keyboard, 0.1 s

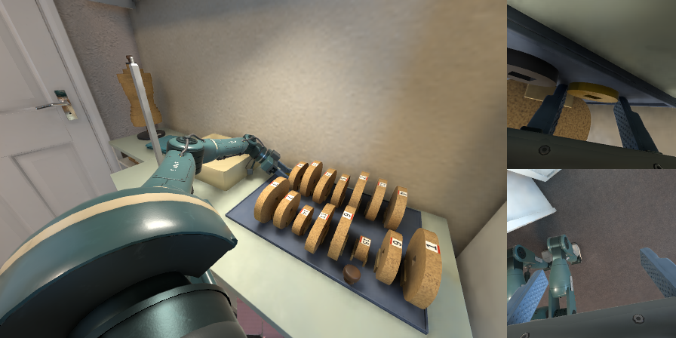R 425 200 -235, 0 100 0, 56 0 -83, 110. L 140 400 648, 79 61 -9, 12 0 99, 56. Base. Head 56 30. Camera 421, 0 50 87, 100 0 0

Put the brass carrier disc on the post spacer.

L> r5 x5
